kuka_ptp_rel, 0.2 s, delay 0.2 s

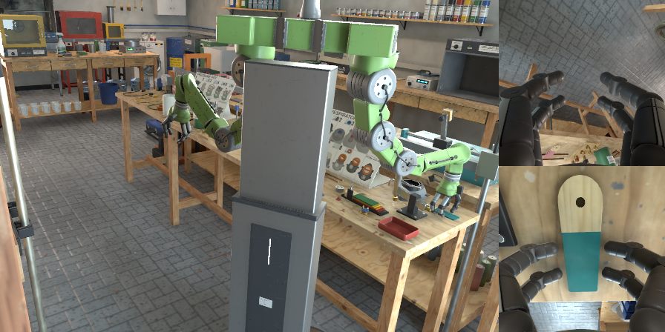R joints 40 15 23 55 142 114 132, 452 -508 822, 0 0 -100, 87 -50 0, 51, tips 18 -34 132, 18 33 132, -18 33 132, -18 -34 132. L joints 72 -15 55 89 57 -144 -101, 215 608 1020, 10 29 -95, -8 95 29, 44, tips 18 30 146, 18 -30 146, -18 -30 147, -18 30 146. Torso joints 778. Base. Camera -1239 -369 1574, 86 36 -37, 41 -91 5

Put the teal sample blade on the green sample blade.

R: PTP_REL {A1 -0.04, A2 0.17, A3 -0.16, A4 -0.17, A5 0.09, A6 -0.20, A7 0.14}
R: GRIP(41.9)
R: SET_thumb({thumb_x 0.0, thumb_y 5.3, thumb_z -2.0})
R: SET_index({index_x 0.0, index_y -5.5, index_z -1.1})
R: SET_middle({middle_x 0.0, middle_y -5.0, middle_z -1.6})
R: SET_ring({ring_x 0.0, ring_y 5.7, ring_z -1.9})
L: PTP_REL {A1 -0.09, A2 0.02, A3 0.01, A4 -0.03, A5 -0.04, A6 -0.02, A7 0.07}
L: GRIP(44.2)
